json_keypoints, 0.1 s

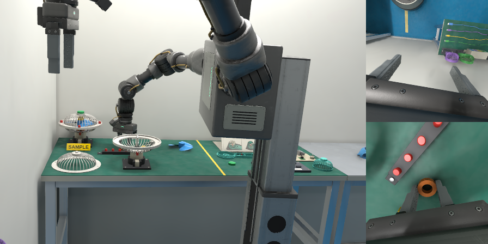R 437 -604 817, 0 0 -100, 90 -44 0, 38. L 497 392 1292, 0 0 -100, 0 100 0, 110. Base. Camera 300 1204 1368, -8 -97 -22, -100 6 7
{"right": {"points": [436.1, -604.5, 937.1, 410.2, -591.7, 817.0, 462.8, -617.2, 817.2]}, "left": {"points": [497.5, 392.0, 1412.4, 497.4, 456.9, 1292.4, 497.4, 326.9, 1292.4]}, "base": [0.0, 0.0, 0.000]}

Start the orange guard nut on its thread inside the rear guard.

{"right": {"points": [435.8, -605.1, 958.1, 427.2, -600.5, 838.0, 445.4, -609.4, 838.1]}, "left": {"points": [497.4, 391.9, 1412.5, 497.4, 456.9, 1292.5, 497.4, 326.9, 1292.5]}}
